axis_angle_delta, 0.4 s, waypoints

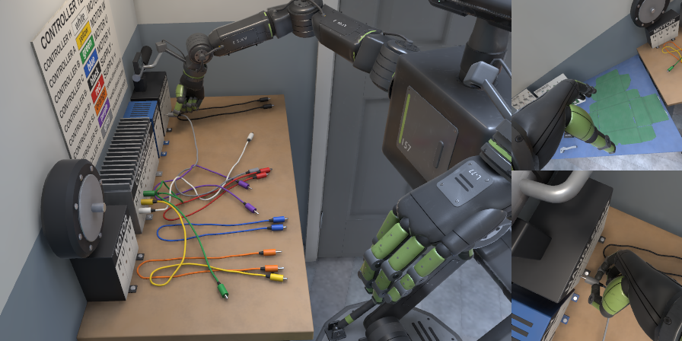R 512 -568 909, 47 42 -78, -17 -82 -55, 1, tips 18 35 106, 19 58 108, 7 45 62, -10 43 55, -22 42 51. L 329 333 1233, 0 0 -100, -100 0 0, 96, tips 15 12 123, 21 -106 124, 4 -106 125, -13 -107 122, -28 -104 102. Base. Camera 579 612 1634, -19 -76 -63, -96 26 -2

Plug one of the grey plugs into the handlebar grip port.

right position: 0.3 -0.1 0.0; rotation: -0.21 0.60 -0.77 0.7; gripper: 0.0; thumb: 0.1 1.5 -0.8; index: 0.2 -1.5 -0.9; middle: 0.0 -0.1 0.1; ring: -0.1 0.0 0.0; little: 0.0 0.0 0.0
left position: 0.0 0.0 0.0; thumb: 0.0 0.0 0.0
base: 0.0 0.0 0.0
